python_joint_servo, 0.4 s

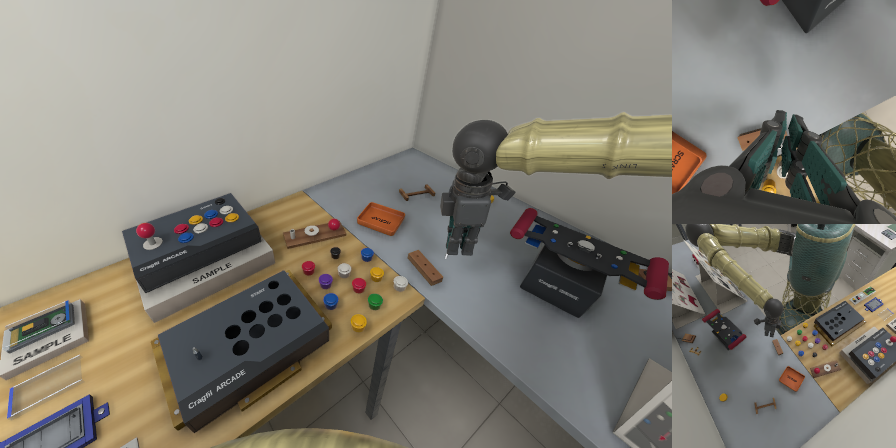R joints 120 32 65 113 106 79 -28, 654 -67 120, 3 -11 -99, -98 -19 -1, 7. Torso joints 517. Base. Camera 130 29 575, 71 26 -65, 34 -94 0
arm.servo_j([2.086, 0.566, 1.128, 1.980, 1.855, 1.378, -0.485])
arm.gripper.move(0.007)
torso.move(0.517)
base.move(0.000, 0.000, 0.000)

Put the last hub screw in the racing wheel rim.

arm.servo_j([2.113, 0.675, 1.195, 1.963, 1.839, 1.458, -1.049])
arm.gripper.move(0.000)
